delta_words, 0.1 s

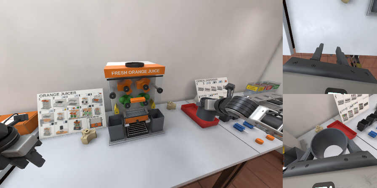R 364 274 445, 17 49 86, 98 0 -19, 86. L -367 344 188, -1 99 15, 100 0 10, 42. Base. Camera 537, 0 42 91, 100 0 0

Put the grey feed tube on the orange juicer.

R left 42 up 36 near 4 ccw 2 close 3 B500500500
